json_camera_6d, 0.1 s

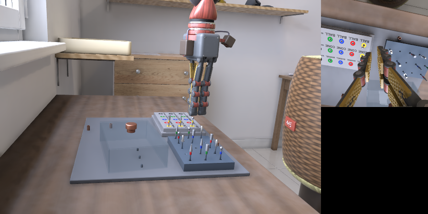R 88 -1 681, -5 97 24, 40 24 -88, 13. Camera 251, 6 -97 -24
{"arm": {"position": [0.088, -0.001, 0.681], "rotation": [0.913, -0.055, 0.404, 0.405, 0.238, -0.883], "gripper": 0.013}}

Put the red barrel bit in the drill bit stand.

{"arm": {"position": [0.099, 0.009, 0.633], "rotation": [0.912, -0.030, 0.409, 0.405, 0.232, -0.885], "gripper": 0.013}}
